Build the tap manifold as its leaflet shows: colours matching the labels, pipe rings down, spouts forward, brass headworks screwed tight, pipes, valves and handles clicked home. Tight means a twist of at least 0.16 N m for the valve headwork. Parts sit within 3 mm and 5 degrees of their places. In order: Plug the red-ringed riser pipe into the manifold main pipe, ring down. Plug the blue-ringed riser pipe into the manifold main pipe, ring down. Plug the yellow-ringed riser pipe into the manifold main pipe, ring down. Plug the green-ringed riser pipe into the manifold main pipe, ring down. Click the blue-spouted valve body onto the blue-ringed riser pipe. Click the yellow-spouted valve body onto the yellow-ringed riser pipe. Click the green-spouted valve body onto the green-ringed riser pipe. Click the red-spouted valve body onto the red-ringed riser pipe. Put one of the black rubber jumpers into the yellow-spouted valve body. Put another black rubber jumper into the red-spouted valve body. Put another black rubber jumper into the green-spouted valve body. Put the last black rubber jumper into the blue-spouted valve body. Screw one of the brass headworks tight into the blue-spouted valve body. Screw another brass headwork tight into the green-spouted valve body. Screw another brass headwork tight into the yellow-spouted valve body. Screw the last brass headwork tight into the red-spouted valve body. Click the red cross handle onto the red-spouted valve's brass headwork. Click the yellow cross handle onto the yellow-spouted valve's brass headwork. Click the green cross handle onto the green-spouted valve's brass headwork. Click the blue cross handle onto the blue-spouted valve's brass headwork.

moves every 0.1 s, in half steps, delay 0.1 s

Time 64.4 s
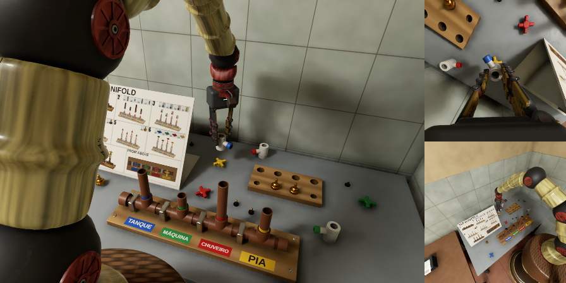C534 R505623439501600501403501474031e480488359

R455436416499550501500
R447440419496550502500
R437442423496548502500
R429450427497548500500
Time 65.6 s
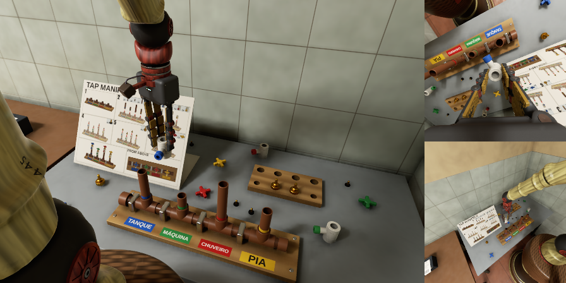C534 R464597392501600501426500567031e458459313

R450488448499512501500
R472502469
R488514486
R498516496
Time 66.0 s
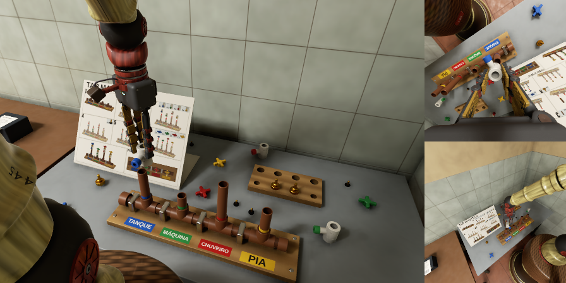C534 R457597385500600500430500571031e456458308

R501510499
hold
R501498496
hold
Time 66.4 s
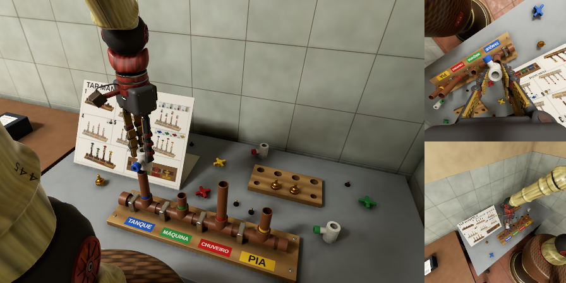C534 R457599385500600500430500571031e456458309

hold
hold
hold
R503498500
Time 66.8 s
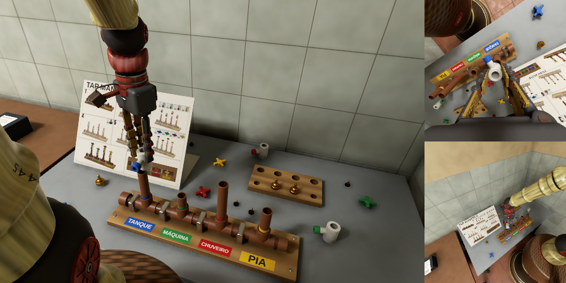C534 R457599385500600500430500571031e456458309

R504498498
R504498498
hold
hold
hold
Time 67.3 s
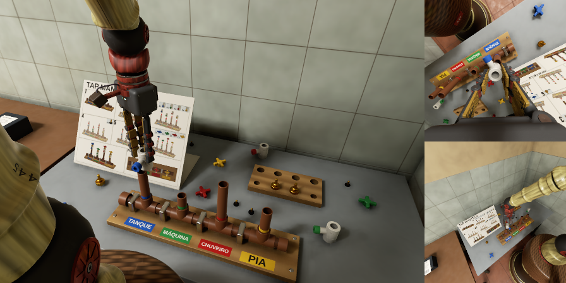C534 R457599385500600500430500571031e456458309

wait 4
R500498497
R497500497
R491502498500502500500
R490502496
R490502496
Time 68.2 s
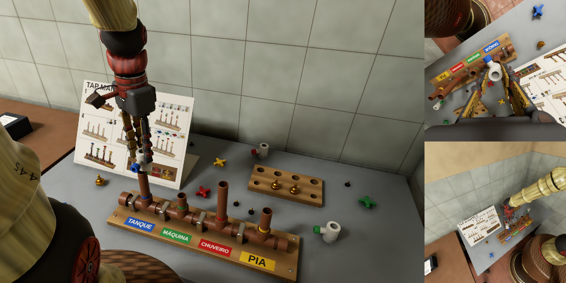C534 R456600385500600500430500572031e456458310

R493504496
R494504497
R497506497
R499506499
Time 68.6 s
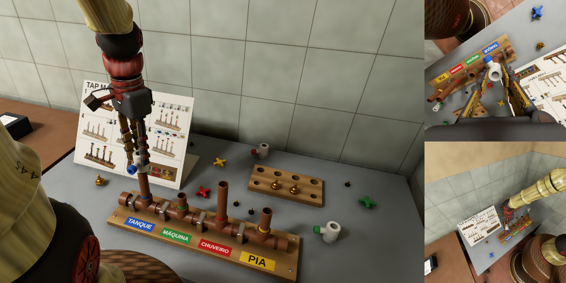C534 R454602385500600500430500572031e455459311

R500508497
R501508499
R503510497
R503510497
